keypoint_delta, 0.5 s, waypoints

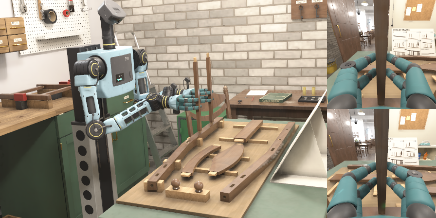R 124 407 1894, 90 0 -44, -44 0 -90, 13, tips 19 -14 130, 19 15 130, -19 15 131, -19 -14 130. L 194 407 2038, 90 1 -43, -43 1 -90, 13, tips 19 14 130, 19 -15 130, -19 -15 130, -19 14 130. Base. Camera 599, -2 22 98, 100 7 0

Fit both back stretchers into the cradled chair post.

R499508500495504489506504512t500526486i500459467m500458467r500540470 L499508500506502512495503489t500473485i500542467m500542467r500459468 B500500500
